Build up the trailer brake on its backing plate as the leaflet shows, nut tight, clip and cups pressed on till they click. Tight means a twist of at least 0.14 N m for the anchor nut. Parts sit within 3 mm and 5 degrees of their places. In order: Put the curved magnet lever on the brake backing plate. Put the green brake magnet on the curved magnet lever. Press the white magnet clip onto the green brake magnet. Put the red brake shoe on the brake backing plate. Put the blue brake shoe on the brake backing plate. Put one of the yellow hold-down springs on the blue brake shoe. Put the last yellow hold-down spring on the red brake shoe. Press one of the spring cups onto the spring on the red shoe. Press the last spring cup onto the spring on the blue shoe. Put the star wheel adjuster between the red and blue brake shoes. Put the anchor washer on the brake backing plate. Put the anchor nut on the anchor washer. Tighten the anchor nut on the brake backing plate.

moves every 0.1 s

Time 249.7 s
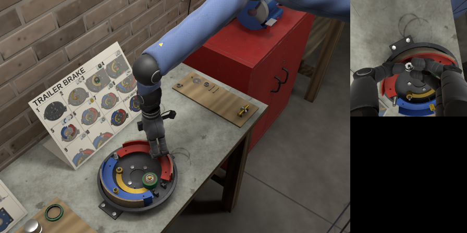C548 R478764449502600494537494407010t500482658i515515660m485514660e558638512

R501507498
R502507498500500501500
R502506498501500501500
R500499499500500500500
hold
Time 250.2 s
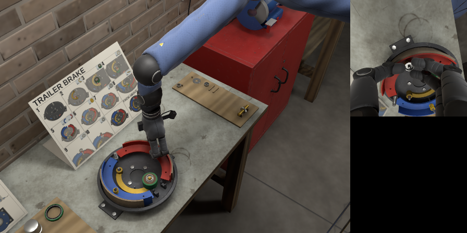C548 R478764449502600495538494408010t500482657i515515660m485513660e558638512

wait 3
R500499498t500509496i500491496m500492495
R500498498t500504498i500496498m500496498
Rt500499500i500501500m500501500
Rt500498500i500502500m500502500
Rt500496500i500504500m500504500
hold
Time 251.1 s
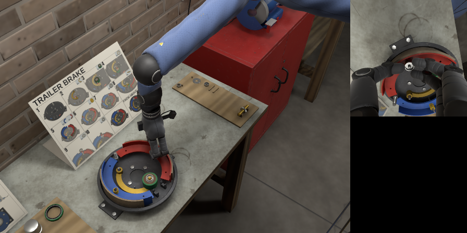C548 R477764449502600494538494407013t500481658i515516660m485515661e558638512

Rt500499500i500503500m500504500
R502496500t500498501i500504500m500505500
R506489508500502500500t500496501i500505500m500506500
R511482518500504500500
R519486534501509500500
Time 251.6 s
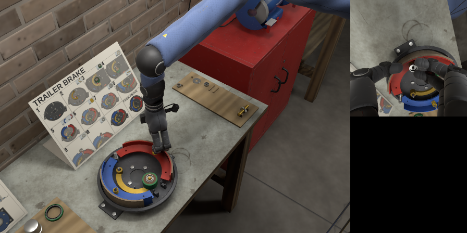C548 R480759455501600494533494406025t500476658i515523660m485523661e562636517

R526495547501514500500m500501499e530498534
R527501553500517500500
R527502552500520500500
R528504551501522499500
R527503552501523499500e536506529
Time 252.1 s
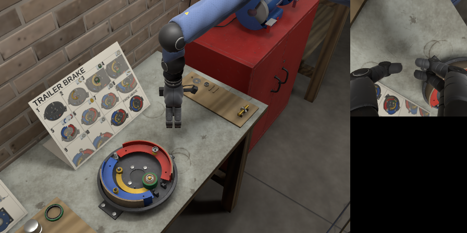C548 R495761485499600496496496400026t500475658i515523660m485523660e582637537

R528503552501525499500e536503527
R528502552502526499500e538504525
R527503552502526500500e537505523
R527504551501525499500e535505520
R528503552501524499500e536506519
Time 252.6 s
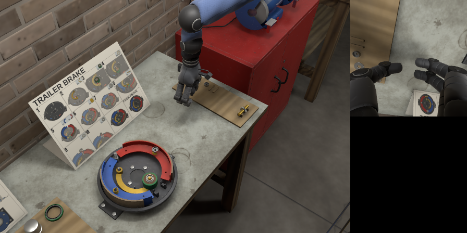C548 R511763515499600498449498414026t500475659i515523660m485523660e604638551

R527502551501524499500e533504516
R528504552501523499500e534503515
R526503551501520500500e531503513
R527504551501518499500e529504511
R524504546501515499500e523503508
